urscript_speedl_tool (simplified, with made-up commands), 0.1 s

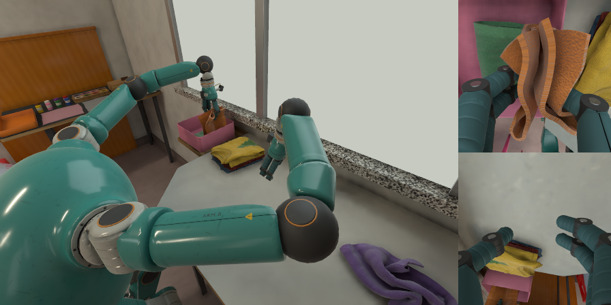R 106 463 581, -13 94 31, -65 15 -74, 49, tips 0 -34 145, 12 33 147, -12 33 147. L -113 460 989, 3 100 -3, 64 -4 -77, 6, tips 0 12 144, 12 -12 146, -12 -12 146. Base. Camera 598, -4 56 83, 100 8 0

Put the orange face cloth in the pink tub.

right: speedl(in_tool([0.000, 0.000, 0.000, 0.00, 0.00, 0.00]), a=5)
right: rq_move(154)
right: set_thumb([0.000, 0.000, 0.000])
right: set_index([0.000, 0.000, 0.000])
right: set_middle([0.000, 0.000, 0.000])
left: speedl(in_tool([0.000, -0.021, 0.026, -0.17, 0.01, 0.01]), a=5)
left: rq_move(255)
left: set_thumb([0.000, 0.000, 0.000])
left: set_index([0.000, 0.000, 0.000])
left: set_middle([0.000, 0.000, 0.000])
set_base([0.000, 0.000, 0.00])
